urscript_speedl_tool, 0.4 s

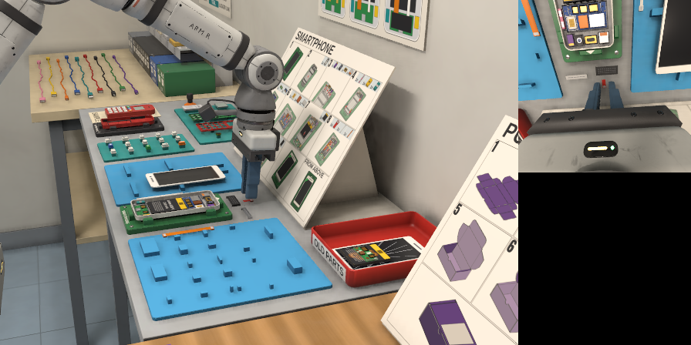R -20 468 1105, -8 100 -3, -32 0 95, 15. Base. Camera 492, 0 37 93, 100 0 0

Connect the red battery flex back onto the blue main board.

speedl(in_tool([0.002, -0.002, 0.013, 0.00, 0.01, 0.00]), a=5)
rq_move(220)
set_base([0.000, 0.000, 0.000])
